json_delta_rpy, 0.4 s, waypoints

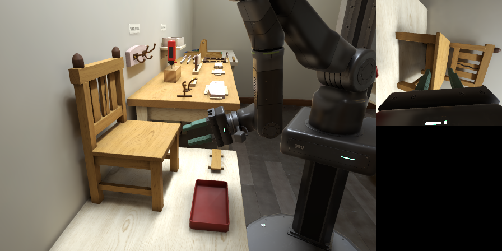R 341 -357 219, 47 -82 -31, 31 -17 93, 44. Base. Camera 941 35 531, -78 -51 -37, -55 83 1

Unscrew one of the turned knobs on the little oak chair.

{"arm": {"position": {"x": -24.0, "y": -30.6, "z": -35.7}, "rotation": {"roll": -10.5, "pitch": -18.0, "yaw": -6.3}}, "base": {"forward": 0.1, "left": 0.2, "turn_left": 0.0}}
